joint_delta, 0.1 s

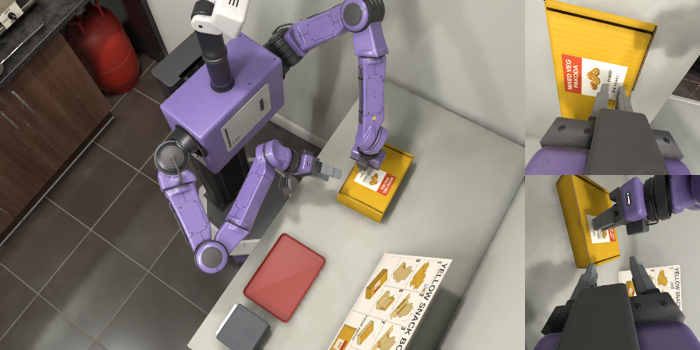R joints 67 30 93 138 -138 -94 23, 400 64 171, 71 49 -51, 53 10 84, 60. L joints 142 21 24 116 -39 -48 -17, 456 178 101, 5 1 -100, -98 -19 -5, 18. Torso joints 773. Base. Camera 715 -443 1531, -32 25 -91, 74 66 -8

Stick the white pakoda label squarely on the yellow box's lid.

R500499500499500500500500 L580576463522529428453524 B500500500
